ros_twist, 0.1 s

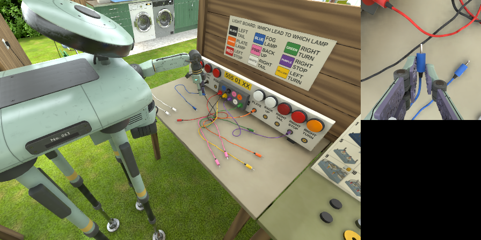R 727 171 905, 16 -15 -98, -84 -54 -5, 13. Base. Camera 44 -544 1559, 43 60 -68, 81 -59 -1

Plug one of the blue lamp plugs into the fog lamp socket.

twist: {linear: {x: 0.100, y: 0.029, z: 0.010}, angular: {x: -0.10, y: 0.05, z: 1.48}}
gripper: {position: 0.000}
cmd_vel: {linear: {x: 0.000, y: 0.000}, angular: {z: 0.00}}
